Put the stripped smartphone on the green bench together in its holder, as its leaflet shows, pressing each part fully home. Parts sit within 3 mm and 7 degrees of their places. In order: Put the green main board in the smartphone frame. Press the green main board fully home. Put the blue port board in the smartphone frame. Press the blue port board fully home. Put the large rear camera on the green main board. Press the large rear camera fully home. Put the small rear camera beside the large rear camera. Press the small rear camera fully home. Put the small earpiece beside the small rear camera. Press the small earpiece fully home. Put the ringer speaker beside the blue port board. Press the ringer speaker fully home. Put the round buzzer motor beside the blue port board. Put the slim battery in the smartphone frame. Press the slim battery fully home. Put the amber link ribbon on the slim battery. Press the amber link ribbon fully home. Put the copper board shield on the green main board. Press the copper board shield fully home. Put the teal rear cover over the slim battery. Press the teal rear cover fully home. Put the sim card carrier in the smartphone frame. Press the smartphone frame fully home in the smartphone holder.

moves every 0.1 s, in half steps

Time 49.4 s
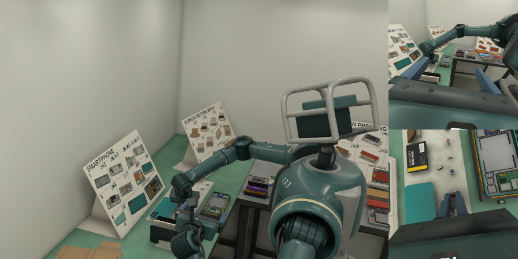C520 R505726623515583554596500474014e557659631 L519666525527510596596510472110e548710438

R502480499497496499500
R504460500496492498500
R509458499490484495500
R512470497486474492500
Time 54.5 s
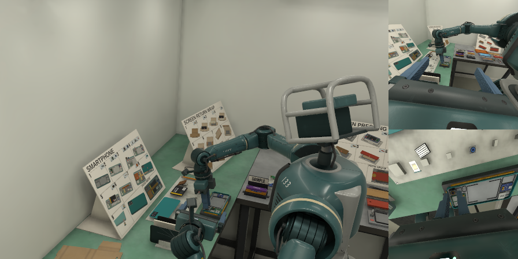C520 R524719617518598494533500595019e582653649 L519666525527510596596510472110e548710438

R498500501504500514482
R497502502509500527500
R497500502510500531500
R494500501510500531500
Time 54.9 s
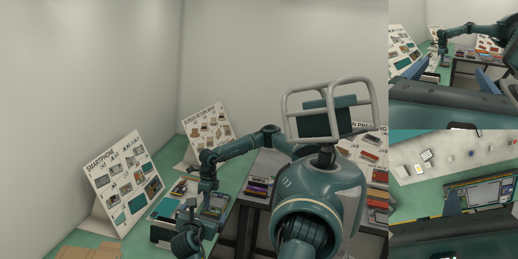C520 R524719617500600500533500595000e587653652 L519666525527510596596510472110e548710438

R494500501510500531500
R494502501510500531500
R494502501510500531500
R496502500509500530500
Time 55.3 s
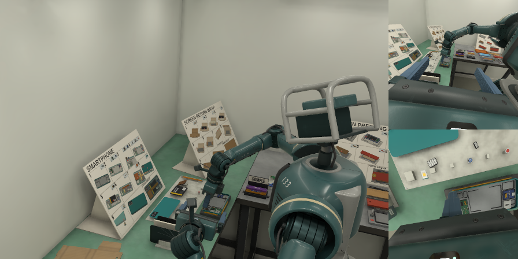C520 R522719618476597509533500594000e595653654 L519666525527510596596510472110e548710438

R497504499504500518500
R500510500501500506500
R498516501
R498518501
